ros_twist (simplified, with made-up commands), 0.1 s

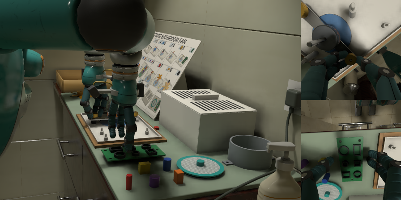R 355 -225 65, 0 0 -100, -1 100 0, 73, tips 0 -46 145, 12 45 147, -12 45 147. L 341 34 52, 0 0 -100, -72 -69 0, 15, tips 0 18 145, 12 -14 146, -12 -14 147. Base. Camera 128 -963 362, 36 90 -25, 93 -35 6

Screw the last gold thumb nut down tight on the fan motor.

right_twist: {linear: {x: 0.000, y: 0.000, z: 0.000}, angular: {x: 0.00, y: 0.00, z: 0.00}}
right_gripper: {position: 0.074}
right_thumb: {thumb_x: 0.000, thumb_y: 0.000, thumb_z: 0.000}
right_index: {index_x: 0.000, index_y: 0.000, index_z: 0.000}
right_middle: {middle_x: 0.000, middle_y: 0.000, middle_z: 0.000}
left_twist: {linear: {x: 0.000, y: 0.000, z: 0.000}, angular: {x: 0.00, y: 0.00, z: 1.82}}
left_gripper: {position: 0.019}
left_thumb: {thumb_x: 0.000, thumb_y: 0.015, thumb_z: 0.002}
left_index: {index_x: 0.000, index_y: -0.018, index_z: 0.001}
left_middle: {middle_x: 0.000, middle_y: -0.015, middle_z: 0.002}
cmd_vel: {linear: {x: 0.000, y: 0.000}, angular: {z: 0.00}}
